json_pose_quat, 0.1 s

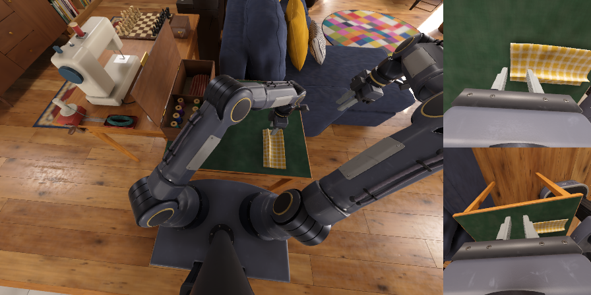R 504 -442 182, 2 20 -98, -100 7 0, 26. L 457 -206 36, -3 0 -100, -100 -1 3, 41. Base. Head 6 64. Camera 34 4 655, 43 5 -90, 10 -99 0
{"right": {"position": [0.504, -0.442, 0.182], "rotation": [0.076, -0.677, 0.729, 0.070], "gripper": 0.026}, "left": {"position": [0.457, -0.206, 0.036], "rotation": [0.009, 0.710, -0.704, -0.009], "gripper": 0.041}, "base": [0.000, 0.000, 0.000], "head": [0.101, 1.122]}

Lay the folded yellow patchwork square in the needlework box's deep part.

{"left": {"position": [0.456, -0.207, 0.031], "rotation": [0.009, 0.712, -0.702, -0.010]}}
